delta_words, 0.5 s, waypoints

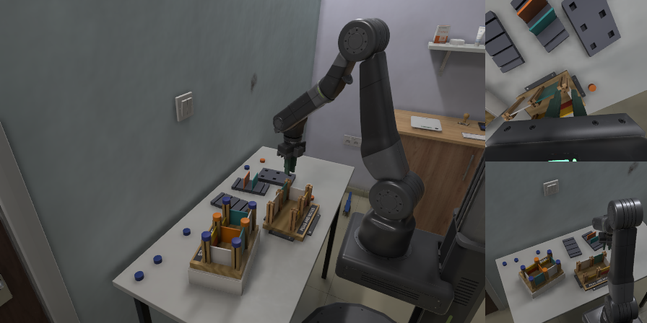R 191 596 1037, 0 100 0, 78 0 62, 20. Base. Camera 747, 0 47 88, 100 -1 0

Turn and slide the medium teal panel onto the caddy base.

R left 75 down 11 away 56 cw 34 B500500500
